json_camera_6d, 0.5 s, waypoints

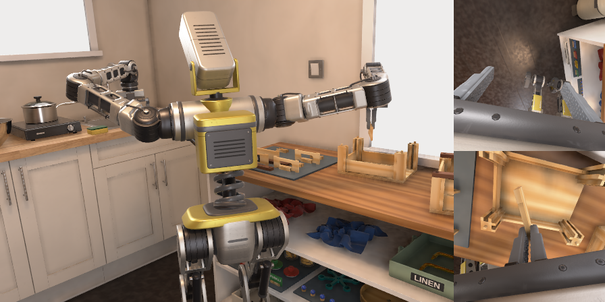R 553 -97 1531, 5 97 24, 96 1 -27, 6. L -385 -130 1645, 6 97 25, 98 -11 19, 110. Base. Camera 509, -6 -97 -25
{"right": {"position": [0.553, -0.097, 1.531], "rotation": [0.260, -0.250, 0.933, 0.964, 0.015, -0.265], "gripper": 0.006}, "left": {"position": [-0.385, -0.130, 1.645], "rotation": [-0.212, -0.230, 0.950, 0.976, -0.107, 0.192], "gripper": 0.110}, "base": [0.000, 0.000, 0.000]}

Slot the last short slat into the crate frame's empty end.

{"right": {"position": [0.676, -0.062, 1.477], "rotation": [0.641, -0.224, 0.734, 0.765, 0.115, -0.634], "gripper": 0.000}, "left": {"position": [-0.385, -0.131, 1.645], "rotation": [-0.212, -0.230, 0.950, 0.976, -0.107, 0.192], "gripper": 0.110}, "base": [0.000, 0.000, 0.000]}
